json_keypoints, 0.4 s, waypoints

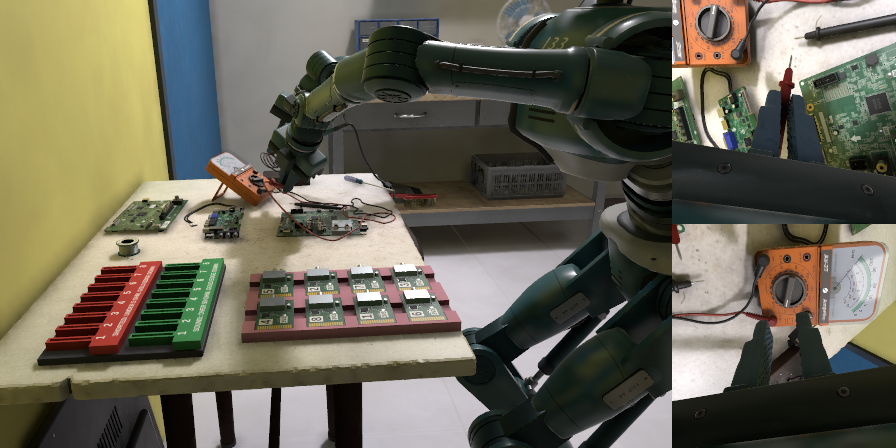R 605 -282 837, 53 -7 -85, 85 -3 53, 22. L 572 -168 794, 36 -50 -79, -71 40 -58, 8. Base. Camera 379 985 1116, 7 -94 -33, -100 -7 -2
{"right": {"points": [541.2, -272.9, 938.5, 586.8, -281.1, 825.8, 622.6, -282.4, 848.4]}, "left": {"points": [528.7, -107.8, 888.8, 561.7, -162.8, 786.4, 581.5, -173.9, 802.5]}, "base": [0.0, 0.0, 0.000]}

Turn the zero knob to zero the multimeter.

{"right": {"points": [557.7, -281.5, 934.4, 606.4, -291.4, 823.2, 641.0, -297.4, 847.0]}, "left": {"points": [525.5, -135.9, 859.7, 571.1, -189.6, 762.0, 583.8, -198.4, 774.9]}, "base": [0.2, 0.2, -0.001]}
